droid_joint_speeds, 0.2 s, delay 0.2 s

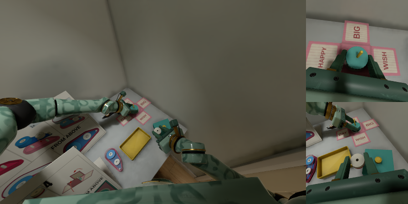R joints 0 29 -45 135 14 -68 -138, 352 -47 109, 67 47 -57, 58 -82 1, 35. L joints 79 31 -117 78 -102 11 -3, 563 93 24, 41 -56 -72, -82 -58 -1, 54. Torso joints 365. Base. Camera 133 -6 597, 64 -5 -77, -8 -100 0

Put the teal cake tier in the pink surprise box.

[0.05, -0.04, -0.01, -0.05, 0.02, -0.01, -0.01, 0.70, 0.02, 0.04, 0.01, 0.05, -0.05, 0.02, 0.04, 0.24, 0.000, 0.000, 0.000, 0.00]
